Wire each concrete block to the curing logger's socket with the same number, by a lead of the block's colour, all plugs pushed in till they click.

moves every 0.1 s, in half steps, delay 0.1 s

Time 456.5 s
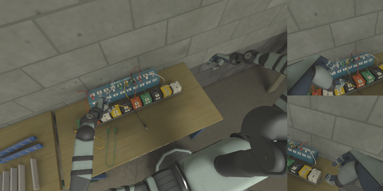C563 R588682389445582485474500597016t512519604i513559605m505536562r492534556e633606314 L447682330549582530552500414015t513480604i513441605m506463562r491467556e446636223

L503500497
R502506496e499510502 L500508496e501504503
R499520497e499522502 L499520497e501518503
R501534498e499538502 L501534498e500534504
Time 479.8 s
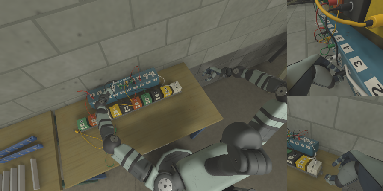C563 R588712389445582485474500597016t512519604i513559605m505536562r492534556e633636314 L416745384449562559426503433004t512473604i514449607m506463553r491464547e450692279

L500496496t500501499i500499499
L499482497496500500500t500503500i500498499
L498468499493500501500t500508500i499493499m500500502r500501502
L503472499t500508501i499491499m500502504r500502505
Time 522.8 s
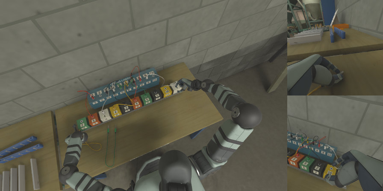C563 R542712369445582486476500597016t512519604i513559605m505536562r492534556e586636294 L347778310459574553579500562000t513469605i513451606m506462554r492465549e395707246

L518468483500494500500t500503500i499497500
L534460471500492500500t500507500i499494500m500501502r500500502
L543462459500492500500t499510500i499491500m500500503r500501504
L540474465500494500500m500501506r500501505e499490497
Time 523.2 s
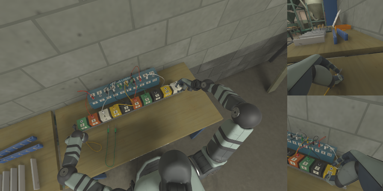C563 R542712369445582486476500597016t512519604i513559605m505536562r492534556e586636294 L351772306457574551576500565005t513473605i513447606m506462555r492466549e394705244

L533486472500494500500r500500505e503464519
L526492478500494500500t500503500m500500502e509440536
L524492478500494500500m500500502e513438536
L522494477498494499500t500501500r500500501e513456531
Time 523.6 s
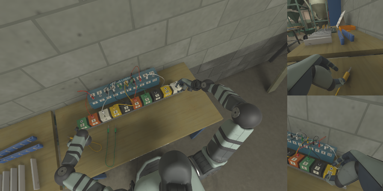C563 R542712369444582486476500597016t512519604i513559605m505536562r492534556e586636294 L358769300455574550573499568015t513480605i512441606m506463560r492466555e395695248

L518496477498494499500e512468522
L508498486m500500501e507484514
hold
Lm500500501
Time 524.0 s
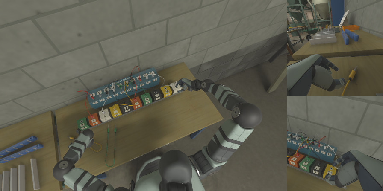C563 R543712369444582486476500597016t512519604i513559605m505536562r492534556e586636294 L360768297453574548571500570015t513480605i512441606m506463561r492466555e397691251

hold
hold
L493502508500490500500e515500528
L485506515500480500500e527504554
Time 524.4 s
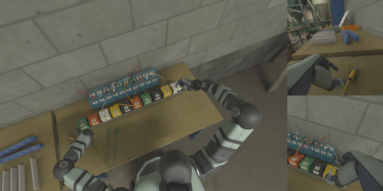C563 R542712369444582486476500597016t512519604i513559605m505536562r492534556e586636294 L360769297452575546570500572015t513480605i512441606m506463562r492466555e398691253

L482508523499472502500e540510566
L485510522500470500500e544516568
L485514520500468500500e550526564
L484514517500468500500e551538560
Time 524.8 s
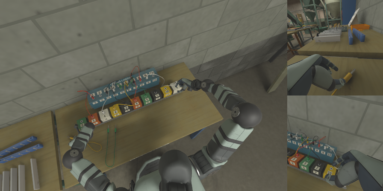C563 R543712370444582486476500597016t512519604i513559605m505536562r492534556e586636294 L355771302443574535553500585015t513480605i512441606m506463562r492466555e406694266

L487518516500468500500
L488522513500470500500
L493520508500476500500
L493516495500482500500
